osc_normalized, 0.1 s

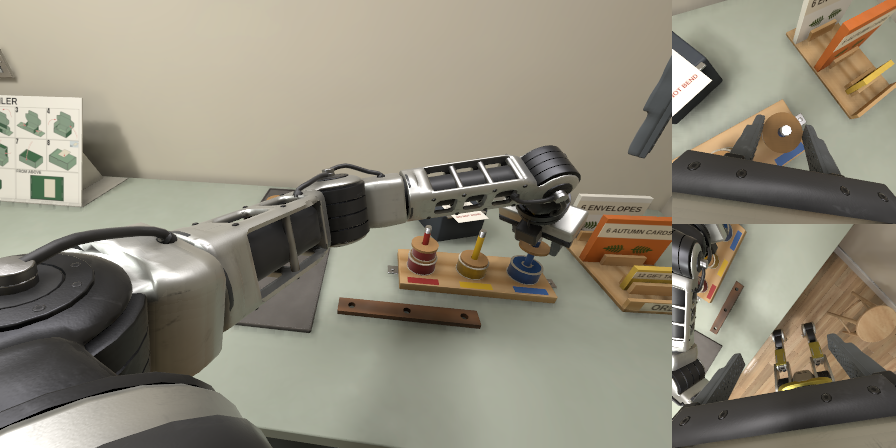R 399 14 381, 0 0 -100, 0 -100 0, 110. L 684 150 103, 58 -3 -81, -4 -100 1, 51. Base. Head 48 34. Camera 100 65 449, 56 61 -56, 74 -67 0

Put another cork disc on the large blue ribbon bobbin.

[0.000, 0.000, 0.000, 0.000, 0.000, 0.000, -1.00, 0.000, 0.000, -0.071, 0.000, 0.000, 0.000, 0.17, 0.000, 0.000, 0.000, 0.000, 0.000]
